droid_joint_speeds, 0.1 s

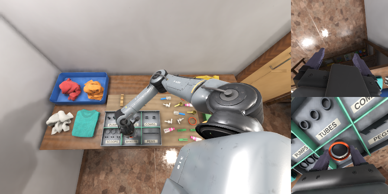R joints 47 27 -91 92 -66 -38 52, 336 -102 70, 1 1 -100, -100 -8 -1, 64. L joints -17 9 12 118 43 -107 39, 300 400 179, 0 0 -100, 100 0 0, 94. Torso joints 619. Base. Camera 190 -54 931, 21 -38 -90, -87 -48 0

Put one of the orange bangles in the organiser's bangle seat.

[-0.04, -0.02, -0.03, -0.09, 0.10, 0.00, -0.09, 0.39, 0.00, 0.00, 0.00, 0.00, 0.00, 0.00, 0.00, 0.00, 0.000, 0.000, 0.000, 0.00]
